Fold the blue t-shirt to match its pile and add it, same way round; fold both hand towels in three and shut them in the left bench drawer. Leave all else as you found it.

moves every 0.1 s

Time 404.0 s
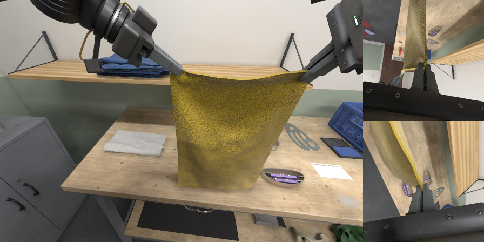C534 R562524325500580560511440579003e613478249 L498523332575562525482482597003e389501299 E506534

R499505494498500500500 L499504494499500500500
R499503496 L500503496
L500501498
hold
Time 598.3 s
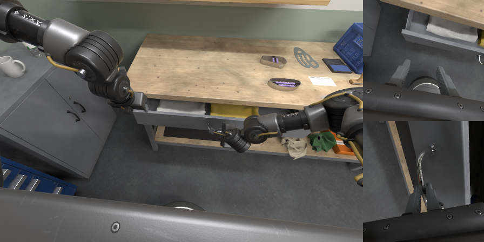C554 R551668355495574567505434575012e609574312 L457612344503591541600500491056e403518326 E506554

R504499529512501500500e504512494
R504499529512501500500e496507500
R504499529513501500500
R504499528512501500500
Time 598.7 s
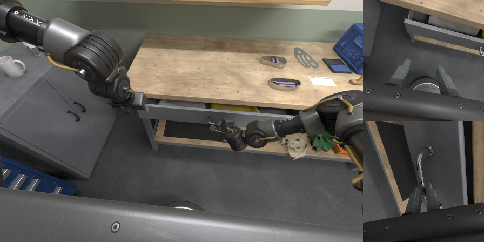C554 R552667367495562578505422562012e608577312 L457612344503591541600500491056e403518326 E506554

R504499528512501500500
R504499528512501500500
R504498528512500500500
R504498528509500500500
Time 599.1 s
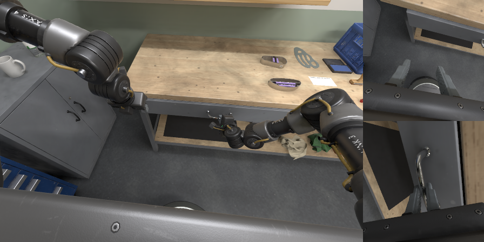C554 R553667378493549587504413549012e601578315 L457612344503591541600500491056e403518326 E506554

R504498527507501500500e493511499
R504499527506502500500e497516495
R504499526506501500500e496515496
R504499522505501500500
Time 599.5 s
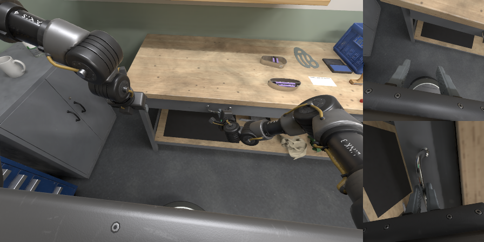C554 R554666389494541591503409542012e598583314 L457612344503591541600500491056e403518326 E506554

R503499515
R502499508502501501500
hold
hold
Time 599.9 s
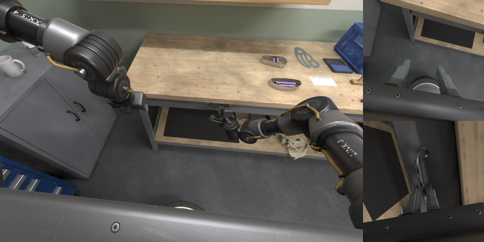C554 R554666392494539592503408539012e596585314 L457612344503591540600500491056e403518325 E506554

hold
R501499498
R501499499
R501499501
R502499503
R502499503
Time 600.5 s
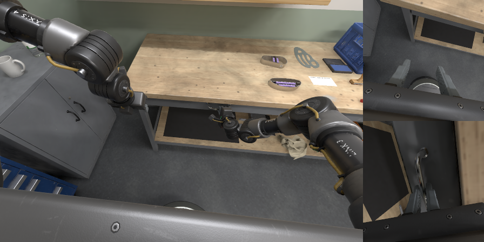C554 R555666393494539592503408539012e596585314 L457612344503591541600500491056e403518326 E506554

R502499503
hold
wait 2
R502499502500501500529
R502499501
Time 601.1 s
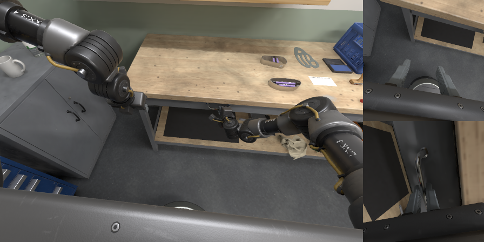C554 R555666393494539592503408540012e596585314 L457612344503591541600500491056e403518326 E506554

hold
hold
hold
hold
hold
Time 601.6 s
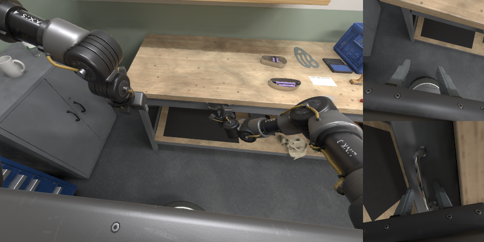C554 R555666394495539592503408539041e596585314 L457612344503591541600500491056e403518326 E506554

hold
R500500499
hold
R500500499
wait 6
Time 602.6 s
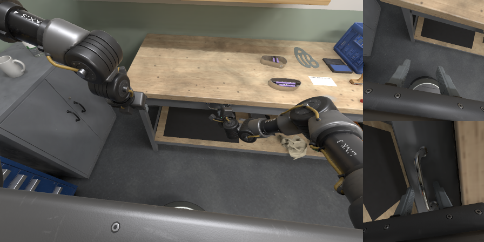C554 R555666393495539592503408539041e596585314 L457612344503591541600500491056e403518326 E506554

R501497493500500501516
R501494485499500501500
R501490476498500500500
R501488470496500500500
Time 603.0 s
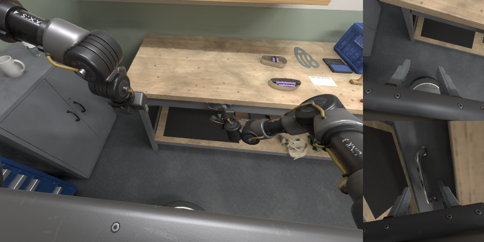C554 R555664388494541591504409541057e599582314 L457612344503591541600500491056e403518326 E506554

R501488467492501500500
R500491466488501501500
R500490466486501501500
R500489466485501501500
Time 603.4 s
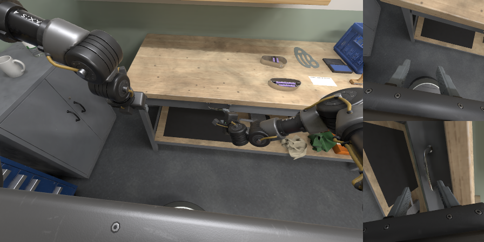C554 R556660374495554584505416554057e610574312 L457612344503591541600500491056e403518326 E506554

R500487467484501501500
R499486468483501501500
R500483470483501501500e511487496
R501482472484501500500e501482504
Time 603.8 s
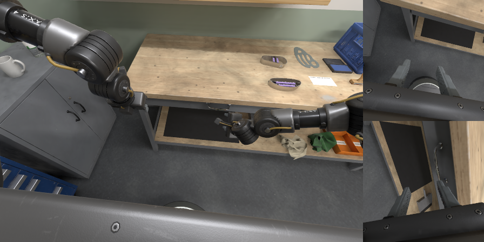C554 R555654360495571570507430571057e618570307 L457612344503591541600500491056e403518326 E506554

R502483478486502500500e496482507
R502488484489502500500
R502494492
R501499497497500499500
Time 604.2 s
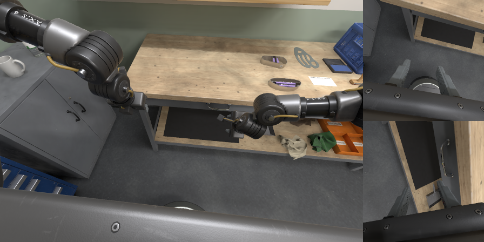C554 R556648353496580559508441580057e618564309 L457612344503591541600500491056e403518326 E506554

hold
hold
E500498
E500482
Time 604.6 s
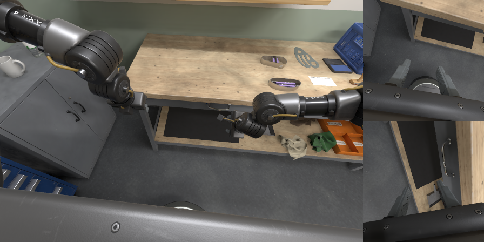C554 R556649353496581558507442581057e617564310 L457612344503591541600500491056e403518326 E506554

E500454
E500427
E500415
E500428
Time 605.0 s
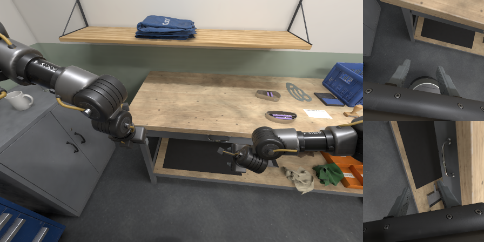C540 R556653350496581558507442581057e617569307 L457617341503591541600500491056e403523323 E506541

hold
hold
hold
hold
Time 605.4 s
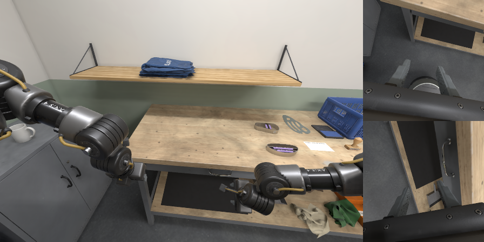C531 R556657349496581558507442581057e617572305 L457620340503591541600500491056e403526321 E506532

hold
hold
hold
hold
